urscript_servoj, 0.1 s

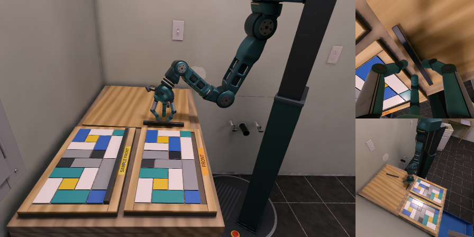R joints -40 13 117 14 -91 163, 367 280 62, 0 1 -100, -47 -88 -1, 36, tips 0 -26 153, 23 13 152, -23 13 153. Torso joints 663. Base. Camera -156 1027 565, 45 -75 -49, -84 -54 6
servoj([-0.7050, 0.2212, 2.0411, 0.2429, -1.5920, 2.8523])
rq_move(193)
set_thumb([0.000, -0.026, 0.153])
set_index([0.023, 0.013, 0.152])
set_middle([-0.023, 0.013, 0.153])
set_torso([0.663])
set_base([0.000, 0.000, 0.0000])

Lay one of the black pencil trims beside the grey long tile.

servoj([-0.7053, 0.2098, 2.0186, 0.2417, -1.5680, 2.8463])
set_thumb([0.000, -0.027, 0.153])
set_index([0.023, 0.013, 0.153])
set_base([0.000, 0.000, 0.0004])
